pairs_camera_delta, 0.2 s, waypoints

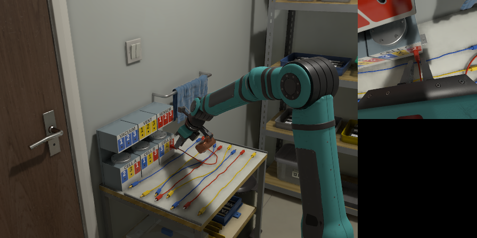R 1 109 1549, -42 66 62, 58 -32 74, 20. Base. Camera 769, -2 -92 -39

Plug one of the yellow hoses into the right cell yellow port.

position x=+20 y=-3 z=-22 rotation rx=-0.3 ry=-7.8 rz=-3.3 | base forward=+0 left=+0 turn_left=+0.0
